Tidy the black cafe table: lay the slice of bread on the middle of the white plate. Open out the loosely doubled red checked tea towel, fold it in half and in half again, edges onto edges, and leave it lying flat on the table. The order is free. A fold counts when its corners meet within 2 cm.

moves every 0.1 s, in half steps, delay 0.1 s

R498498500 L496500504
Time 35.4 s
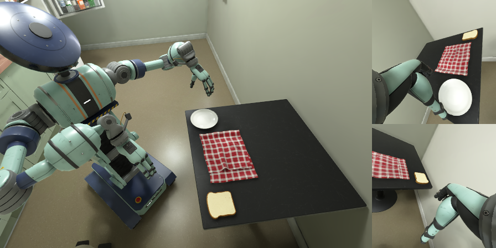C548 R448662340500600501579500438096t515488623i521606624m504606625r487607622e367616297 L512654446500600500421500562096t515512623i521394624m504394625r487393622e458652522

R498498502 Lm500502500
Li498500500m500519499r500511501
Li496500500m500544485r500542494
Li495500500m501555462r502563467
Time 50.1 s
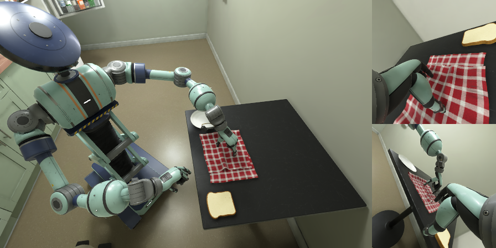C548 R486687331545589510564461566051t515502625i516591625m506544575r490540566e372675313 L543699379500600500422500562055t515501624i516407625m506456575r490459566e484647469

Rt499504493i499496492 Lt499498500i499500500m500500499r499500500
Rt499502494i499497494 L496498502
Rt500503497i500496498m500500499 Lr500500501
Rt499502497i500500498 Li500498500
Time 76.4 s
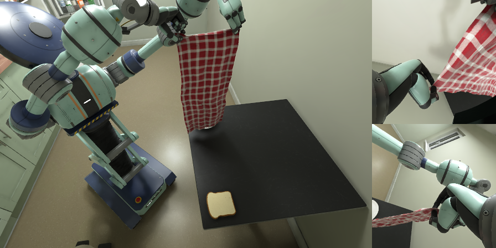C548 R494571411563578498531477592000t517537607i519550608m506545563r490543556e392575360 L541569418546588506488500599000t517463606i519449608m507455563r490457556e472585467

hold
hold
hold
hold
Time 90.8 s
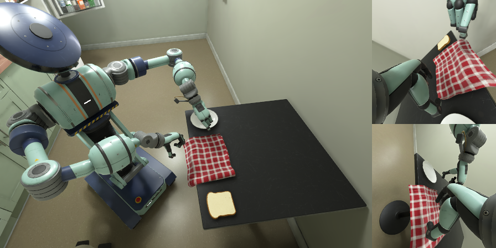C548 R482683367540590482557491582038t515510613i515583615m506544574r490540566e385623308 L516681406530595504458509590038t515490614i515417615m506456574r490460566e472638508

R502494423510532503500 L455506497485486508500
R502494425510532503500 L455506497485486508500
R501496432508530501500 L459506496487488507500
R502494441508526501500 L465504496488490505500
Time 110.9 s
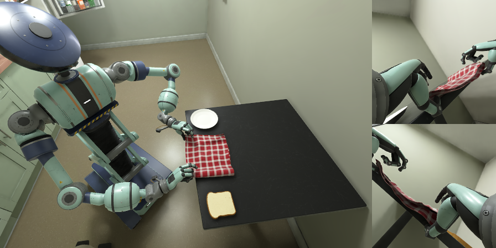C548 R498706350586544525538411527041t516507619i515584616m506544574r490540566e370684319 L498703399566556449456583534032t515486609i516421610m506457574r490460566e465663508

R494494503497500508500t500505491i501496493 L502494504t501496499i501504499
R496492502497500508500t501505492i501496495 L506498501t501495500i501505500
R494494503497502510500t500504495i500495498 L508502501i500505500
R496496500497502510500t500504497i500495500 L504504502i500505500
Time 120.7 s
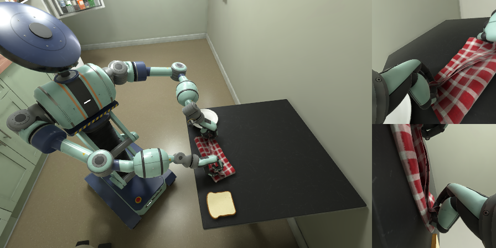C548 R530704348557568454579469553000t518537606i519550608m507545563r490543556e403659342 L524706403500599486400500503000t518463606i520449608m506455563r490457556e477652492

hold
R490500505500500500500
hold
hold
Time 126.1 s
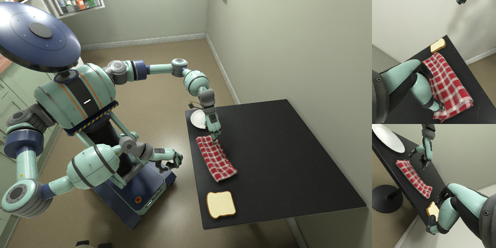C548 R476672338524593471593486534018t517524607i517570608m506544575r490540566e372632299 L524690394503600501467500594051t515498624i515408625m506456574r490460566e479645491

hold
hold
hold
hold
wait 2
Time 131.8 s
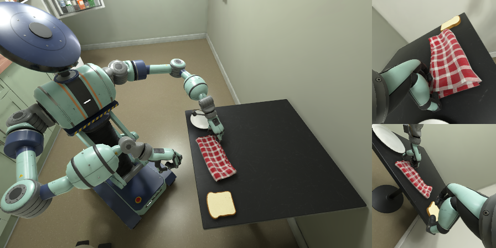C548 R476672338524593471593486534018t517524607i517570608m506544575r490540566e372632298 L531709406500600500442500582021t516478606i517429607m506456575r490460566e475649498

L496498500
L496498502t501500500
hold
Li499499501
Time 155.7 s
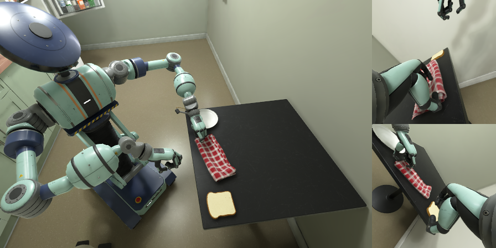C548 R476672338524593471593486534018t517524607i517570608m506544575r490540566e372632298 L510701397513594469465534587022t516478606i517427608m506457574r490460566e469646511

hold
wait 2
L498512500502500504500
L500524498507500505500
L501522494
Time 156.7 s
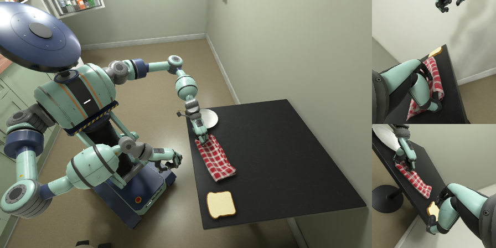C548 R476672338524593471593486534018t517524607i517570608m506544575r490540566e372632298 L511706394510596473464529589022t516479606i517427608m506456574r490460566e471649507

L505500485
L501498492
hold
hold
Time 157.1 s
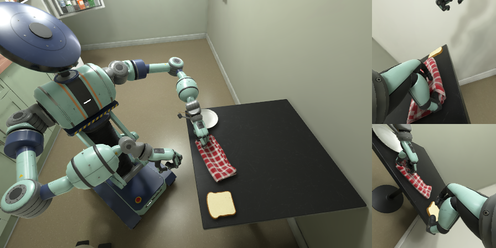C548 R476672338524593471593486534018t517524607i517570608m506544575r490540566e372632298 L512706391510596473464529589022t516479606i517427608m506456574r490460566e472650504

hold
L493500507
L489500513
L488500519
L486500522
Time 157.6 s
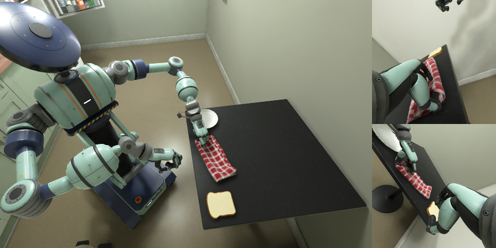C548 R476672338524593471593486534018t517524607i517570608m506544575r490540566e372632298 L511706393510596473464529589022t516479606i517427608m506456574r490460566e471650505

L486500520
L486502516
L489504509
hold
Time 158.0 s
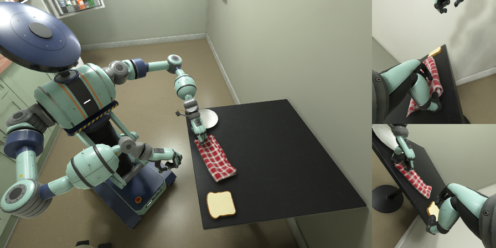C548 R476672338524593471593486534018t517524607i517570608m506544575r490540566e372632298 L509706396510596473464529589022t516478606i517427608m506456574r490460566e470648508

L496500500
L496500500
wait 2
L492496499492506497500
L488496497485512494500
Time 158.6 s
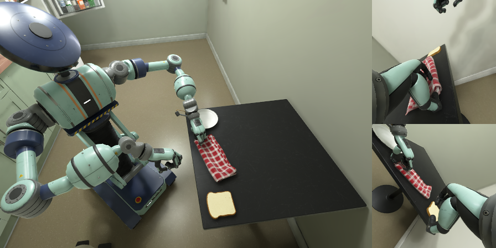C548 R476672338524593471593486534018t517524607i517570608m506544575r490540566e372632298 L509707397510596473464529589022t516478606i517427608m506456574r490460566e469649509

L485496495485512494500
L487496491487510495500
L493498491492506497500e512504481
L497500490
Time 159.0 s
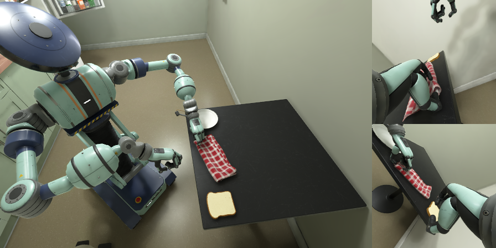C548 R476672338524593471593486534018t517524607i517570608m506544575r490540566e372632298 L507706395512592463473539588022t516478606i517427608m506456574r490460566e469648510

L497498488
L497498488
L497498488
L499496488
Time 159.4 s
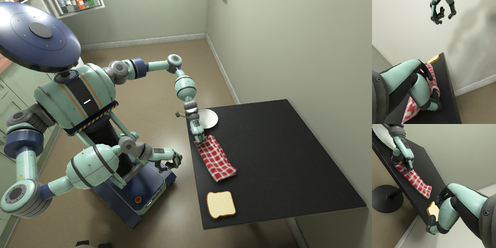C548 R476672338524593471593486534018t517524607i517570608m506544575r490540566e372632298 L507706393512591461474541588022t516478606i517427608m506456574r490460566e470648508

L499496490
L499494490
L499494490
L501492492
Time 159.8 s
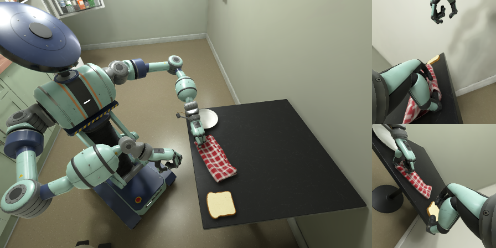C548 R476672338524593471593486534018t517524607i517570608m506544575r490540566e372632298 L508705390512591461474541588022t516478606i517427608m506456574r490460566e471649506

hold
hold
hold
L499500506502498500500
L501502512506494501500
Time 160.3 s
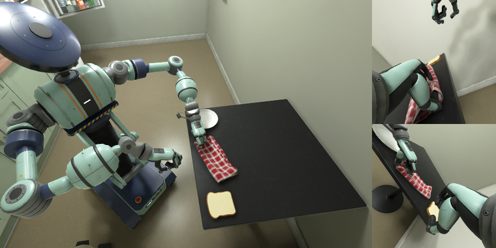C548 R476672338524593471593486534018t517524607i517570608m506544575r490540566e372632298 L509705389512591461474541588022t516478606i517427608m506456574r490460566e471649506

L502504516508494503500
L500504516508494503500
L500502516506494501500
L498500516506492501500
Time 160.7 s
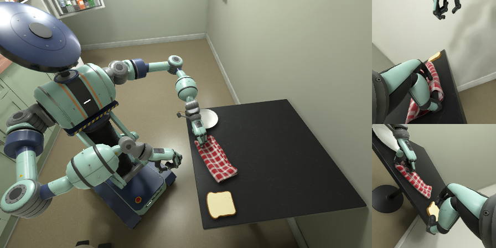C548 R476672338524593471593486534018t517524607i517570608m506544575r490540566e372632298 L510705392511593466470536588022t516478606i517427608m506456574r490460566e471649506

L498500518508490503500
L498500520510486503500
L498498522510484503500
L498498522509484505500t501499501i500502500
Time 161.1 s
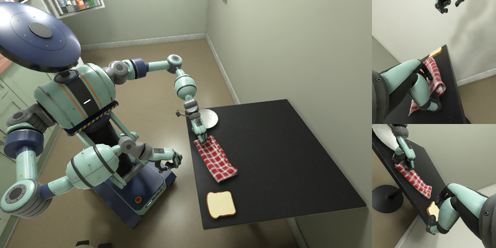C548 R476672338524593471593486534018t517524607i517570608m506544575r490540566e372632298 L510706396512596473462530588022t516478606i517427608m506456574r490460566e470648508

L500498518506482503500t501499500i500501499
L499496512506478503500t500497500i500504499m500500498r500500499
L499494508506472503500t500498500i500503500m499500500r500500501
L501494508504466502500t500499500i500501500m499500500r500499500
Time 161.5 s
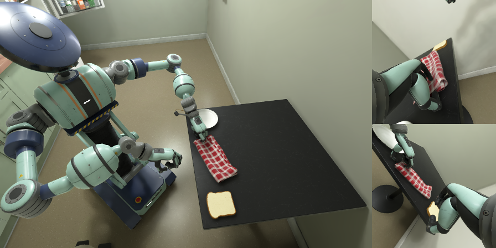C548 R476672338524593471593486534018t517524607i517570608m506544575r490540566e372632298 L510706400512597480449523583020t517477606i517429607m506456574r490460566e469648509

L503492508502464502500t500497499i500503499m500500498r500499498
L503492510502462504500t500499500i500500501m501500500r501500500
L503492510504462504500i500502500r500501500
L503492510504462504500i500499501m500500502r500501501e516518464
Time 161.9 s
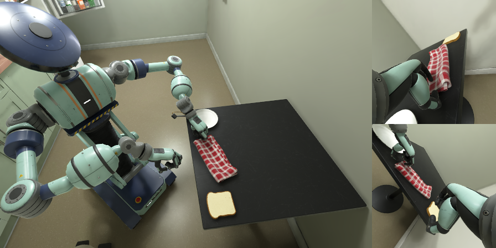C548 R476672338524593471593486534018t517524607i517570608m506544575r490540566e372632298 L511704402514598486429520568015t517474606i517432607m506456573r490459565e470650508

L505492510504462504500
L503494510503464506500
L503494510503464506500
L503492510502462504500
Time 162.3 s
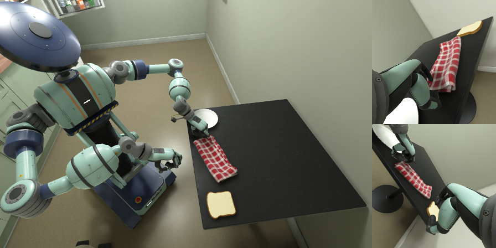C548 R476672338524593471593486534018t517524607i517570608m506544575r490540566e372632298 L512703404513599493412515546016t517475606i517431608m506457574r490460566e472653503

L503492510502464504500
L503494510503466506500
L505494508500470504500
L503494508500476504500
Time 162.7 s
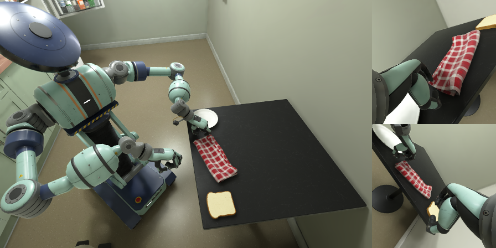C548 R476672338524593471593486534018t517524607i517570608m506544575r490540566e372632298 L513702406511599497403511521016t517475606i517431608m506457574r490460566e474656497

L501496506500480504500
L501498506502484502500
hold
L498498502500498500500
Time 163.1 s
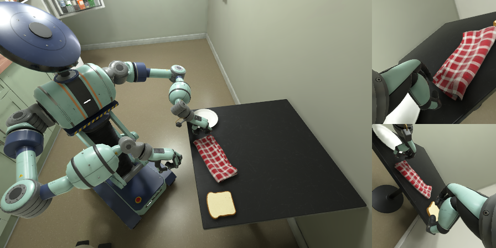C548 R476672338524593471593486534018t517524607i517570608m506544575r490540566e372632298 L514702407509600499401509505016t517475606i517431608m506457574r490460566e475658493

hold
hold
L498498498500508498500
L497498494500516498500
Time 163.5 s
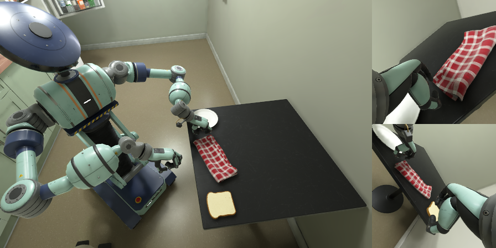C548 R476672338524593471593486534018t517524607i517570608m506544575r490540566e372632298 L514701407509600499401509505016t517475606i517431608m506457574r490460566e475658493

L495498490500524498500
L493498489500530496500e502490504
L493500487500534496500e501492506
L495498486500534496500
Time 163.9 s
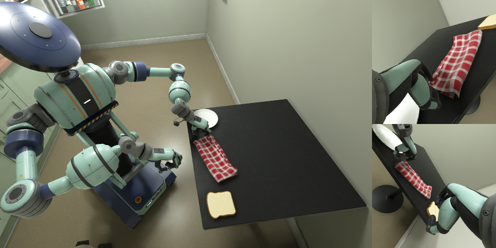C548 R476672338524593471593486534018t517524607i517570608m506544575r490540566e372632298 L513702404511599498404511524016t517475606i517431608m506457574r490460566e475656496

L495500488498530498500
L495502492498526498500
L495506492498522498500
L495510490500518498500
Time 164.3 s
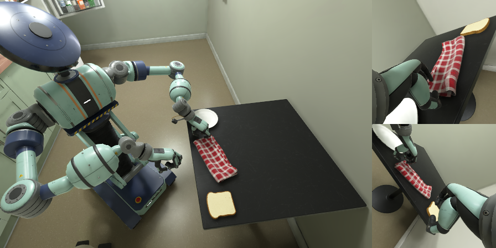C548 R476672338524593471593486534018t517524607i517570608m506544575r490540566e372632298 L513702402512599494411513544016t517475606i517431608m506457574r490460566e473654499

L495518490500514500500
L493524491500512500500
L495522490498508500500
L497514490498504500500
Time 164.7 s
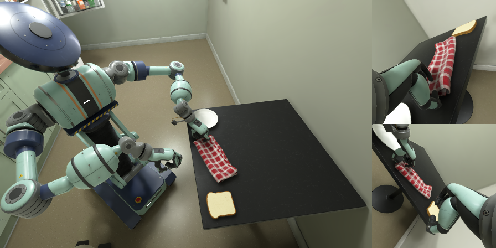C548 R476672338524593471593486534018t517524607i517570608m506544575r490540566e372632298 L512706399511599493416513553016t517475606i517431608m506457574r490460566e473655500

L499506492
hold
hold
hold
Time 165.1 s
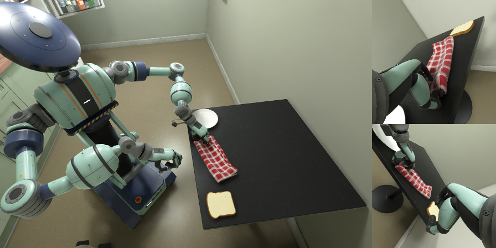C548 R476672338524593471593486534018t517524607i517570608m506544575r490540566e372632298 L512708398511599493417513554016t517475606i517431608m506457574r490460566e473656498

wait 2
L498500502
L498502502
L498504502
L498504502
L498504502
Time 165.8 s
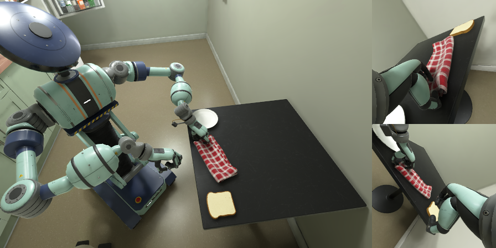C548 R476672338524593471593486534018t517524607i517570608m506544575r490540566e372632298 L512709398511599493417513554016t517475606i517431608m506457574r490460566e473656498

L498504500
hold
L498504502
L498506502
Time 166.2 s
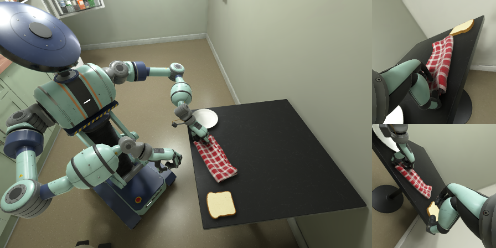C548 R476672338524593471593486534018t517524607i517570608m506544575r490540566e372632298 L512709398511599492417513554016t517475606i517431608m506457574r490460566e473657498

L498498502t501501501
hold
hold
Lt500501501
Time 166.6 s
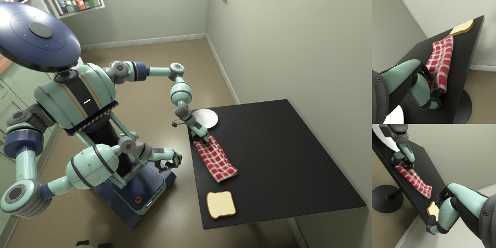C548 R476672338524593471593486534018t517524607i517570608m506544575r490540566e372632298 L512709398511599493417513554016t517475606i517431608m506457574r490460566e473657498

hold
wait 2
L498502502502500502500
L498504502505498506500
Lt500502501
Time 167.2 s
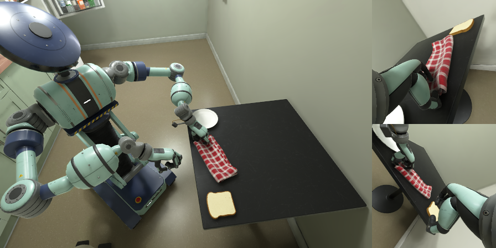C548 R476672338524593471593486534018t517524607i517570608m506544575r490540566e372632298 L512709398510599494417512554016t517475606i517431608m506457574r490460566e473657498

L498502500502500502500
L500502502502492500500t500504501i500498500
L502502504500480500500t500503501i500499500
L502502504500474500500t499506500i499497500
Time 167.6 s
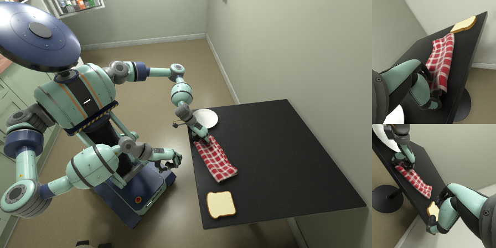C548 R476672338524593471593486534018t517524607i517570608m506544575r490540566e372632298 L512709398508600496414509550018t517476606i517430608m506457574r490460566e474657497

L502504504500476500500t500504501i500499500
L502504504500480500500t499506500i499497499
L503502506500482500500i500498500
L502502504500486500500t500505501
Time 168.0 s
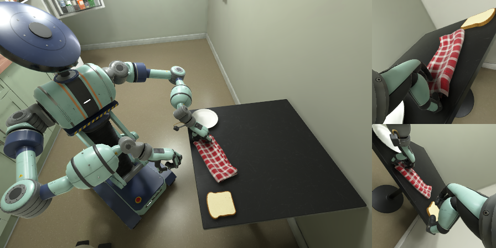C548 R476672338524593471593486534018t517524607i517570608m506544575r490540566e372632298 L513710398509600497407509535023t516480606i517428607m506457574r490460566e474660493

Lt500503501i500499500
hold
hold
L496506502t501501500
L498508502502500504500t500501500
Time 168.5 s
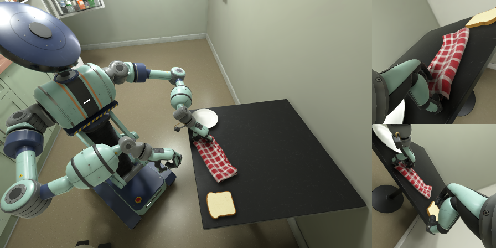C548 R476672338524593471593486534018t517524607i517570608m506544575r490540566e372632298 L514709399509600497405509531026t516482607i517426607m506457574r490460566e474660492

L498510502503500510500
Lt501501500
Lt500502501i500501500
L498506504502494500500i500499500
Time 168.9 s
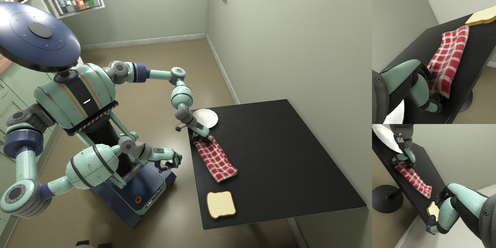C548 R476672338524593471593486534018t517524607i517570608m506544575r490540566e372632298 L514710399504600498405504531025t516481606i517426607m506457574r490460566e475660491

L500506504502488500500i500498500
L502508504500486500500t499503500i499495500
L502508504500488500500
Lt499502500
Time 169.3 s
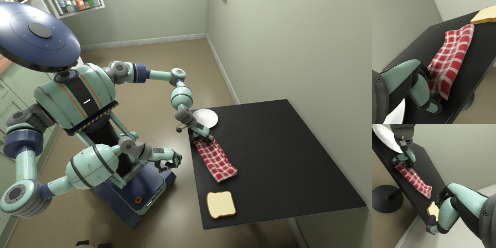C548 R476672338524593471593486534018t517524607i517570608m506544575r490540566e372632298 L514710399504600499403504524028t516483607i516423607m506457574r490460566e475661490

hold
L500508504t500502501
Lt500503501
L500508504500496498500
L499510506499488492500
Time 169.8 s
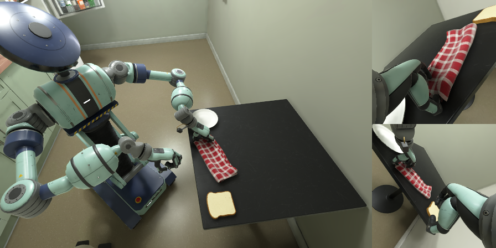C548 R476672338524593471593486534018t517524607i517570608m506544575r490540566e372632298 L514709399504600499402504522030t516484607i516422607m506457574r490460566e475661489

L497512508497482486500t500499500i500502500
L495512511499480488500
L493512509499480492500t500496499i500504499m500500497r500499498
L493512507499484494500t500499500i500501500m500500499r500500501
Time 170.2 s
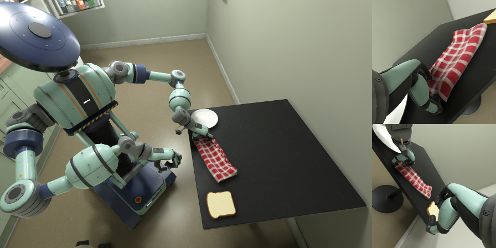C548 R476672338524593471593486534018t517524607i517570608m506544575r490540566e372632298 L514709400511599499401511510028t516483606i516423607m506456574r490460566e475663488

L493512507502490496500t500496500i500504500m500500501r500500501
L492510505502494496500t501496501i501504501m500500502
L492510503501498494500i501505501m500500501
L494510503499502494500i500505501
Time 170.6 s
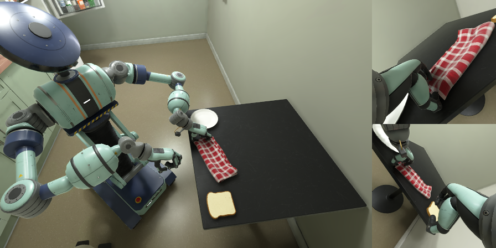C548 R476672338524593471593486534018t517524607i517570608m506544575r490540566e372632298 L513709401514599499401514503021t516478606i517428608m506457574r490460566e475665486

L494512503i500503500
L496512502503504508500t500500501
L500514502504502518500t500502501i500502499
L504512502502498518500t500500501i501505498m500500498r500500498
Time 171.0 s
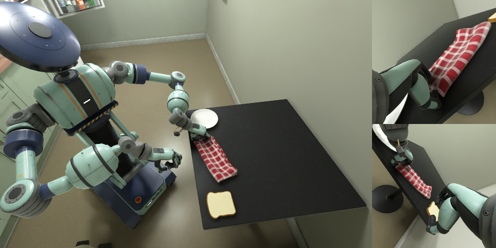C548 R476672338524593471593486534018t517524607i517570608m506544575r490540566e372632298 L512710401511599499401511505016t517475604i517431608m506457574r490460566e474665487

L502510502501494512500r500500497
L502510504501494506500t500499501i500501500r500500498
L500510504500494502500t500502502i499496502m500500501r500500501
L500510504500494502500t500505502i499492502m500500502r500500502
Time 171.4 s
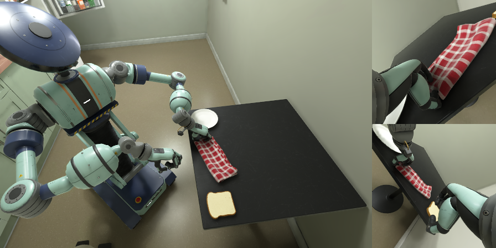C548 R476672338524593471593486534018t517524607i517570608m506544575r490540566e372632298 L513710401504600499400504502014t517474605i518435606m506457572r490460564e475664486

L502510504502494502500t500502502i499494502r500500502
L502510504502494502500t500506502i499491502
L502510504t500505502
L504510504500496500500t499509502i498489502
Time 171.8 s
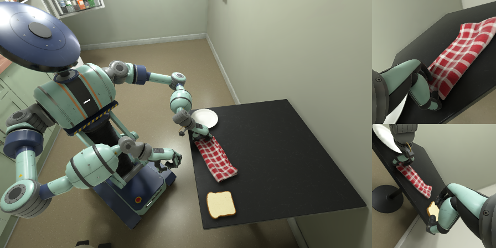C548 R476672338524593471593486534018t517524607i517570608m506544575r490540566e372632298 L513710401503600500400503497019t517477605i517430606m506457574r490460566e475665485

L502510504500496500500t499506502i498491502
L503512506502496502500t499509502i498489502
L501512506502496502500t499509501i498491501
Lt499509501
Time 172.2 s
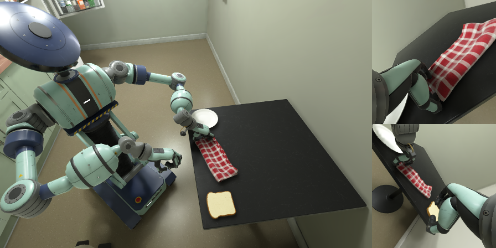C548 R476672338524593471593486534018t517524607i517570608m506544575r490540566e372632298 L515710401503600500400503495028t516482607i516421607m506457574r490460566e475665484

Lt499508501i499496501
Lt499508500
L494516503i500500501
Lt500507500i500501501
Li500502501
L494516505502500498500
L494512505503498488500t501506499i500502500
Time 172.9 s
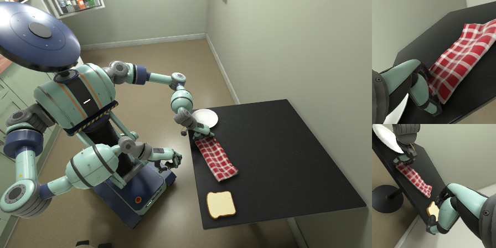C548 R476672338524593471593486534018t517524607i517570608m506544575r490540566e372632298 L515709401503600500400503494032t515485608i515418608m506457574r490460566e475665484

L492510505504496481500t500500499i500503500
L490512503502498484500t500498500i500503500
L492514503501500490500t500495499i501505499m500500497r500500498
L492512505501500494500t501495500i501505499r500500497
